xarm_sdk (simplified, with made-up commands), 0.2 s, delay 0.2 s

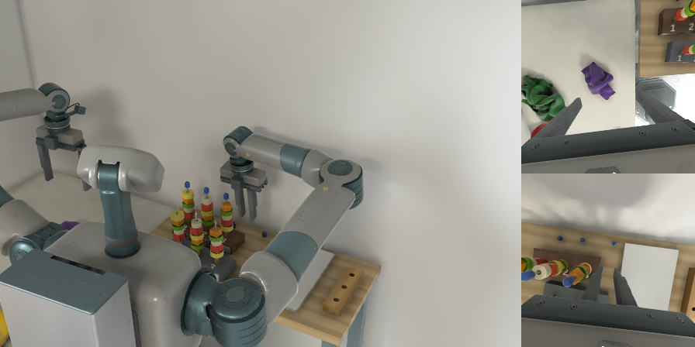R 642 7 131, 16 -1 -99, -9 -100 0, 26. L 446 495 229, 0 0 -100, 0 -100 0, 128. Base. Camera -693 -616 1090, 80 35 -49, 40 -91 1
right.set_servo_cartesian([641.7, 7.4, 130.7, -179.9, -9.5, -5.0])
right.set_gripper_position(175)
left.set_servo_cartesian([446.2, 494.9, 229.1, 179.9, 0.1, 0.0])
left.set_gripper_position(850)
base.move(0.0, 0.0, 0.0)

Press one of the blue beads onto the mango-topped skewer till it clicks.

right.set_servo_cartesian([719.1, -13.0, 69.3, -179.9, -9.8, -2.3])
left.set_servo_cartesian([446.4, 494.8, 229.0, 179.9, 0.2, 0.0])
base.move(0.0, 0.1, 0.0)
